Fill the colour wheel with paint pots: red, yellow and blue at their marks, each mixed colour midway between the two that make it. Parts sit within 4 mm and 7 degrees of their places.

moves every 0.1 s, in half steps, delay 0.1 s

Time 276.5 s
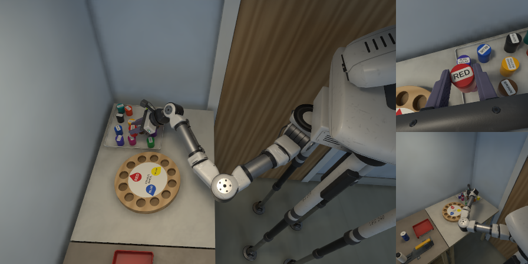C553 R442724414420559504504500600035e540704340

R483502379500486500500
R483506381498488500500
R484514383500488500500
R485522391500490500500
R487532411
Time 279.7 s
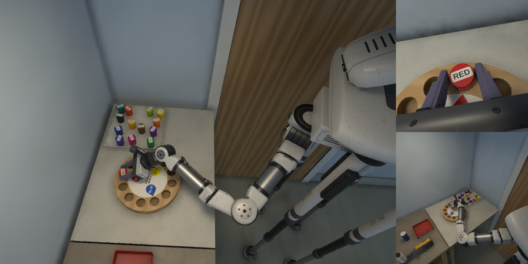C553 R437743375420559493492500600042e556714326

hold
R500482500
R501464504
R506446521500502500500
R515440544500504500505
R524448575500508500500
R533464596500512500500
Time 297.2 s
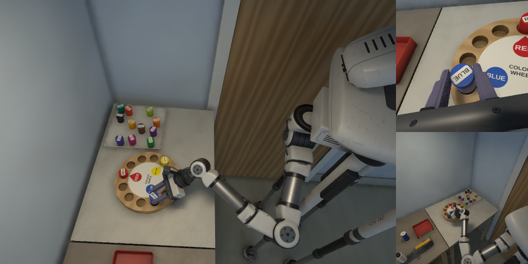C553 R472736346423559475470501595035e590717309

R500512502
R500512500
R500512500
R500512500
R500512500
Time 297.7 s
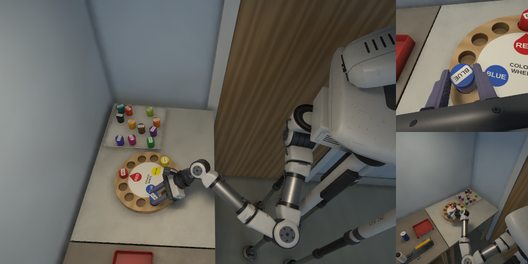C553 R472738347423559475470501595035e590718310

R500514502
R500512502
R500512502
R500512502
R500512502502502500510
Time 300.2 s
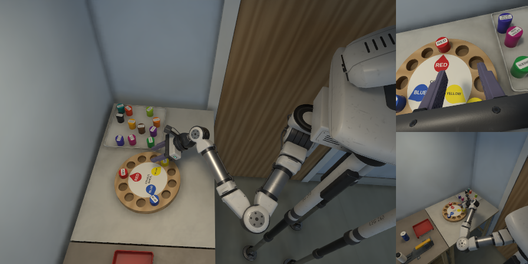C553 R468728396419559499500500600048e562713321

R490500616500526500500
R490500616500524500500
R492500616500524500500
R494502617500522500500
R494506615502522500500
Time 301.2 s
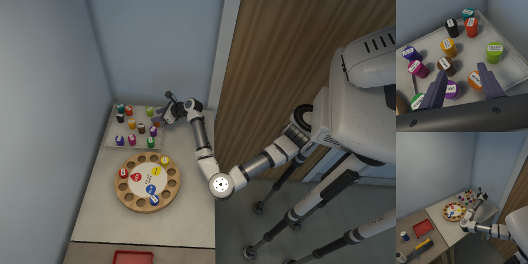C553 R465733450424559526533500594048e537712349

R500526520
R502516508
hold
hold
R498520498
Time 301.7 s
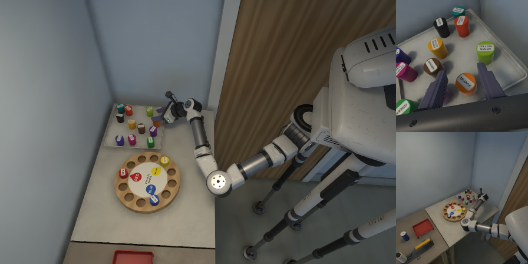C553 R465736452424559527534500594048e536714351

R498540498
R500548498
R500540500
R500522500
hold
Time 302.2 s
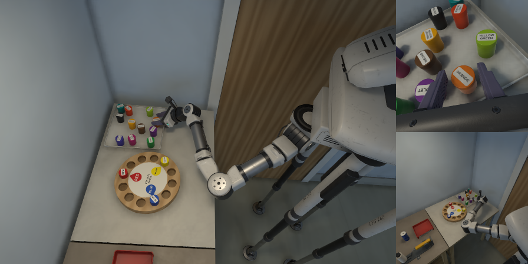C553 R464745452424559527534500594048e538718351

R500500500
R500500500500500500481
hold
hold
hold
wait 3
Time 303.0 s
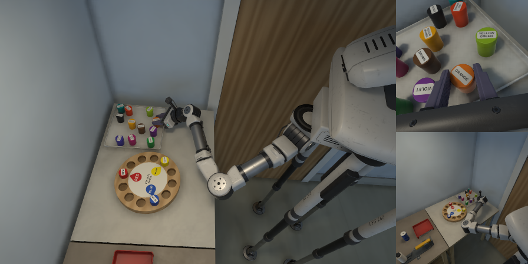C553 R464745452424559527534500594036e538718351

hold
R500480500500500500490
R500458500
R498432492
R496418478500498500500
R488422445500492500500
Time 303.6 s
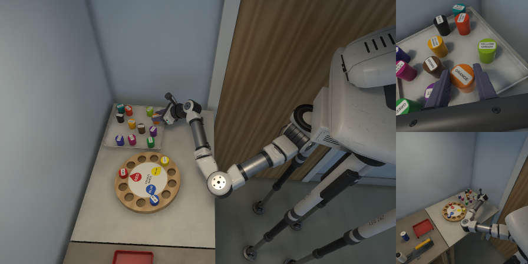C553 R464733450424559527533500594035e536712350

R481438412500488500500
R476462386500482500500
R475480379500480500500
R475494379500478500500
R475502379500476500500
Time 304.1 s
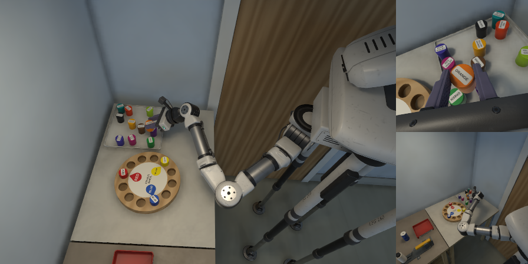C553 R458724423421559515519500598035e544708335

R475512381500478500500
R477522388500482500500
R481534412500488500500e543528469
R488544437500492500500e533532483
R494544467e521524492
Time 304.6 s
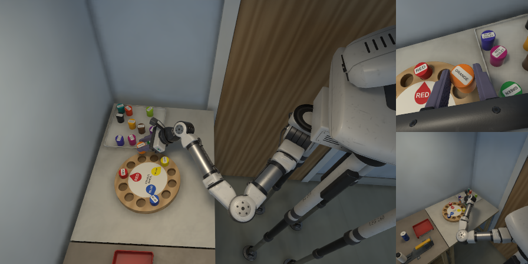C553 R453731398419559504505500600035e555713326

R497536486e512516498
R500520498500498500500
hold
hold
hold
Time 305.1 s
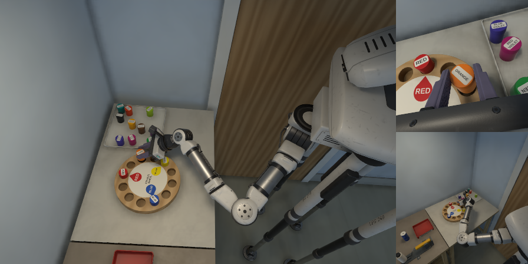C553 R453735397419559503503500600035e557715326

hold
R502504500
R504510499
R502512500
R500512500
R500512500
R502512500
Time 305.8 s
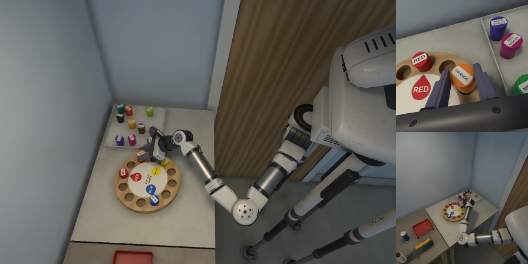C553 R453738397419559503504500600035e557717326

R500512500
R500512500
R500512500
R500512500500502500500
R500512500
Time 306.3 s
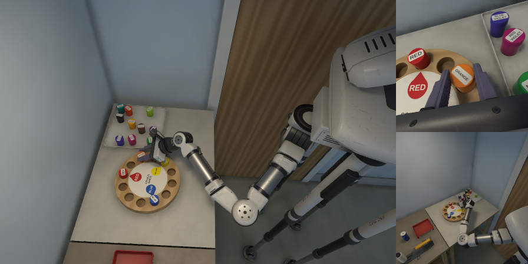C553 R453741396419559503504500600035e558718326

R500512500500500500510
R500506500500500500507
hold
hold
hold
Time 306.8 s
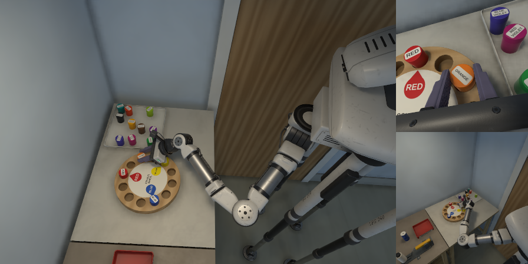C553 R453743396419559503504500600044e559719326

R500500500
hold
hold
R500480500
R501458504
R506434521500502500500
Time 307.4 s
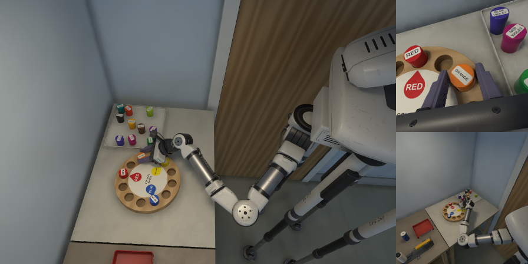C553 R453740397419559504504500600042e558717326

R513430544500506500507
R523446575500514500500
R529476596500520500500
R528508594500520500500
R523530575500514500500
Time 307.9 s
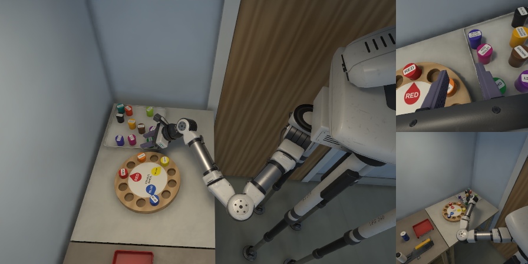C553 R458728413420559512515500599049e550712331

R515538544500508500500
R508534521
R501520504
R500508500
hold
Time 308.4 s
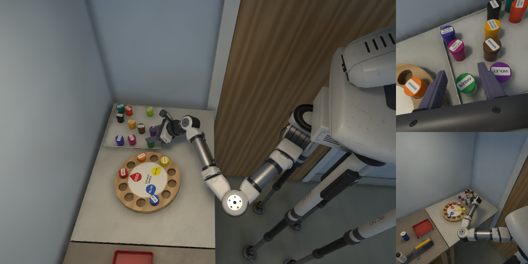C553 R461736421421559516520500598049e549715333

hold
R500522500
R500542500
R500550500
R500540498
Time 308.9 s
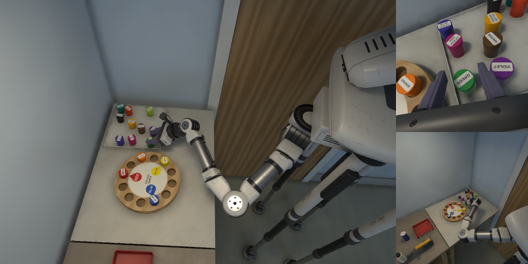C553 R461742421421559516520500598049e551719334

R500524498
R500508500
hold
R502500502500500500480
hold
R500500500
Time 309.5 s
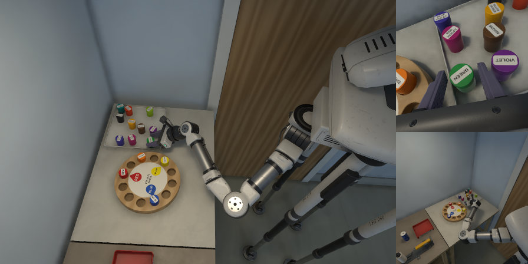C553 R461745421421559516520500598049e552720334

hold
hold
hold
hold
R500500500500500500490
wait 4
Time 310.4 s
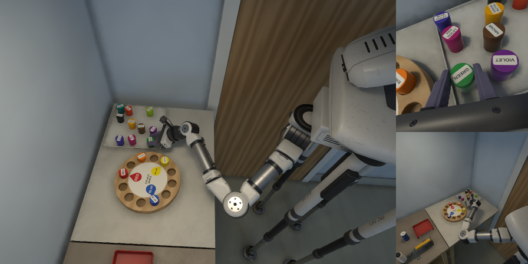C553 R461745421421559516520500598035e552720334

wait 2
R500482500
R500464498
R501438496
R506424487500498500500
R519424462500494500500
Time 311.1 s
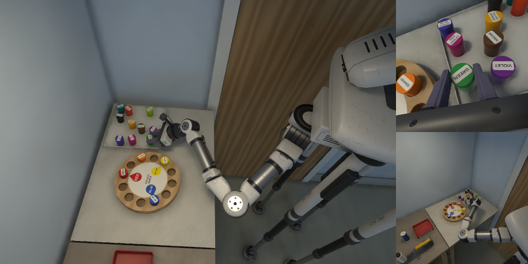C553 R461737420421559516520500598035e550714332

R534436432500488500500e533480457
R546456412500484500500
R551474403500480500500
R554488398500476500500
R554496398500474500500
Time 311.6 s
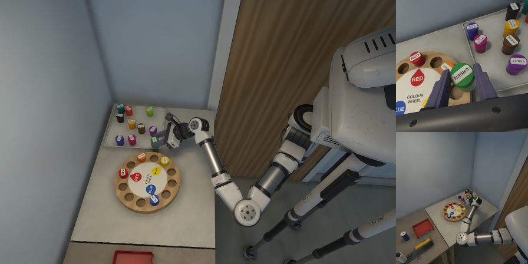C553 R471724401419559506507500600035e563712320

R553504396500474498500
R553510396500476498500
R552518400500478500500
R548524411500482500500
R536536434500488500500
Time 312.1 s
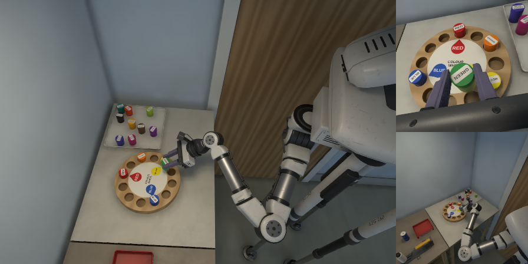C553 R485726375420559489486500599035e585715310

R524544455500492500500
R512542477e537526501
R506532491e520522506
R502518500
hold
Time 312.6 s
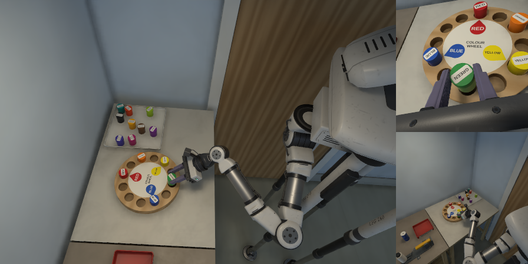C553 R489735367421559485482500598035e594720309

hold
R500500500
hold
R500504500
R500508502
R500510502
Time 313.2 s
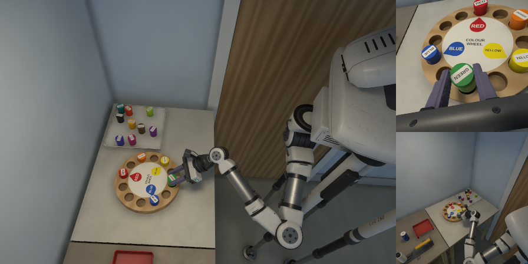C553 R489736367420559485482500598035e594721310

R500512502
R500512500
R500512500
R500512500
R500512500
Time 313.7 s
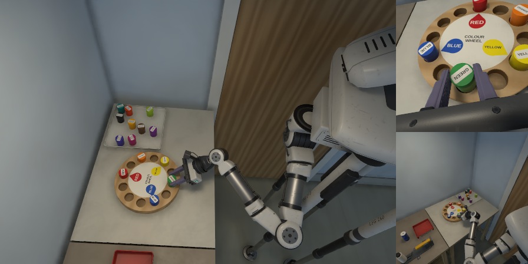C553 R489739367420559485482500598035e595722310

R500512500
R500512500
R500512500
R500510500500500500510
R500506500500500498507
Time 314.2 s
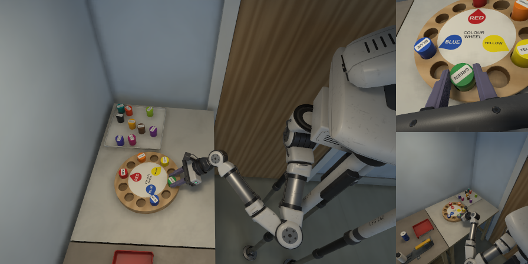C553 R489742367420559485482500598035e596723310

hold
R500500500500500500500
hold
hold
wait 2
R500482500
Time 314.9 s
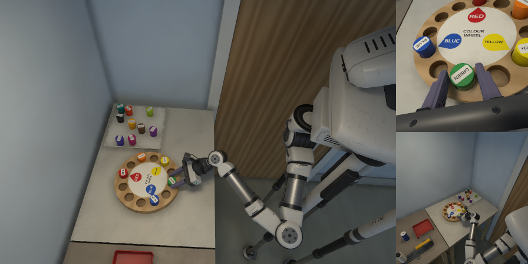C553 R489743367421559485482500598042e596723310

R499462504
R492444522500502500500
R480440547500506500507
R468450575500512500500
R460466597500518500500
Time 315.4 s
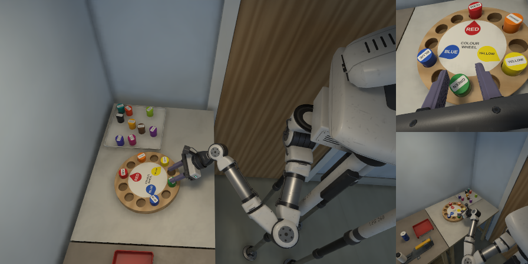C553 R487732374420559487485500599042e583717311

R456480610500522502500e406494540
R457488614500526502500
R457496614500528502500
R457498614500528502500
R457502614500526502500
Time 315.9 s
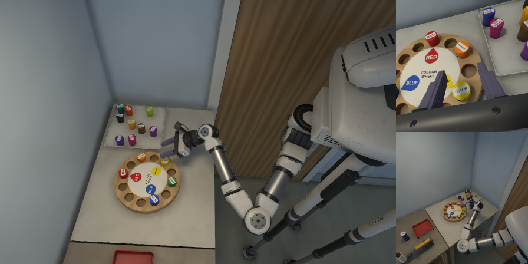C553 R476728402419559504506500600049e561715323

R457504614500526502500
R460510609500524502500
R462514601500522502500
R468520586500516500500
R474526566500512500500
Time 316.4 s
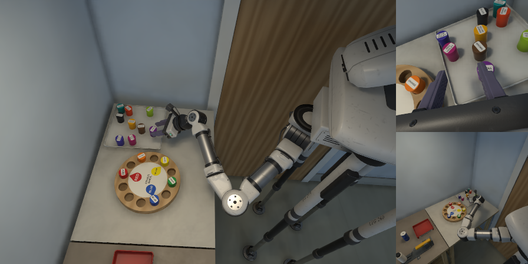C553 R465730429421558521526500597049e545713337

R484528542
R492526520
R497518507
hold
R500500500500502500500
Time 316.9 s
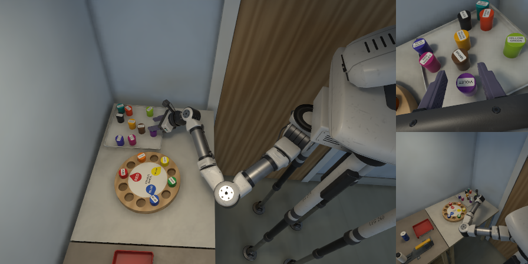C553 R462736437422558524529500596049e543716341

hold
hold
R500522500
R500542500
R500550498
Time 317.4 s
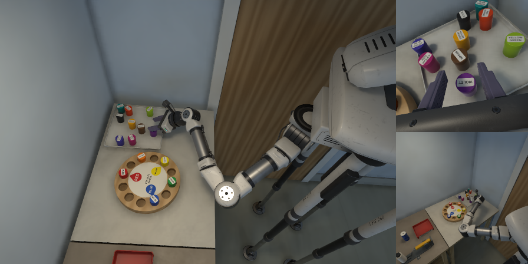C553 R462738437422558524530500595049e544717341

R498540498
R500526500
hold
hold
R500500500500500500480
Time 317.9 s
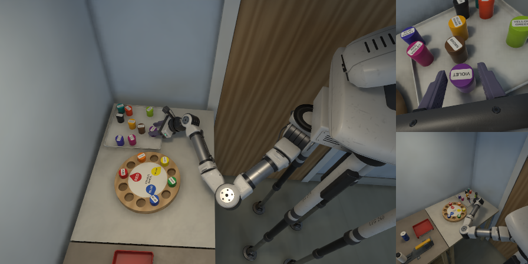C553 R462745437422558524530500595049e545720342

hold
R500500500
hold
hold
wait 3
R500482500500500500490
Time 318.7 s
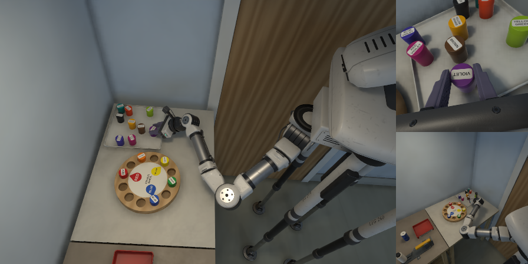C553 R462745437422558524530500595035e545720342

R500462498
R499436494e491476496
R497422482500498500500e492468491
R491424453502494500500e503464475
R483438420500488502500
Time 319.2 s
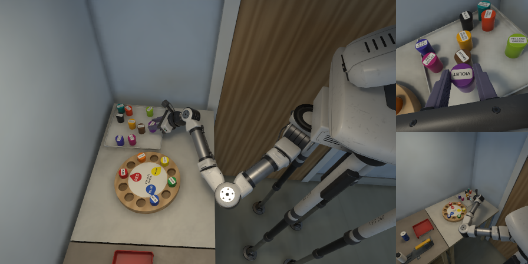C553 R461730433422558523528500596035e544713339

R478460396500484500500
R479476388500480500500
R480488384500478500500
R480494384500476500500
R477498382500476500500
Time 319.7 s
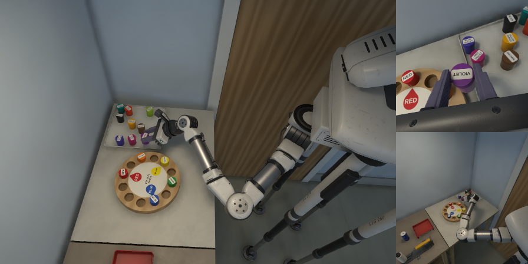C553 R456724405419558510512500599035e553710327

R477500382500474500500
R477500382500474500500
R480500384500474500500
R480502384500476500500
R480508386498478500500
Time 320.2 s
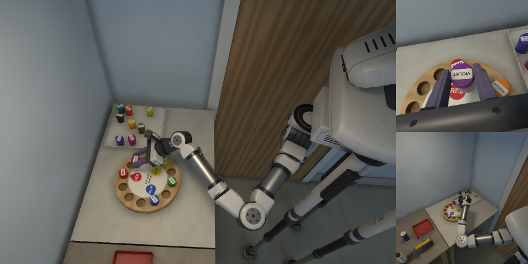C553 R450724375419558492489499599035e562710320

R481516390498482500500
R483524399500484500500
R487534421500488500500
R491542445
R497540472500498500500
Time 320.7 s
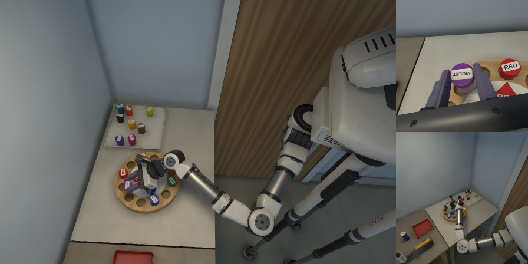C553 R446731352421558482478500597035e568713317

R500532488
R500518502
R500506502
hold
hold
hold
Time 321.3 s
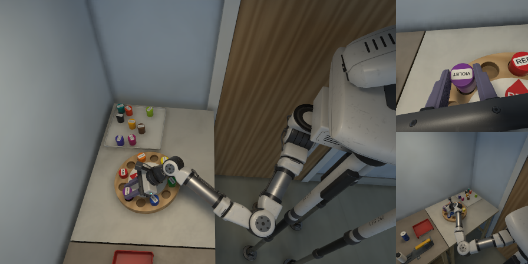C553 R446736351421558482477500597035e570715317

R500500500
R500502498
R501506496
R502510498
R500512500
R500512500
R500512500
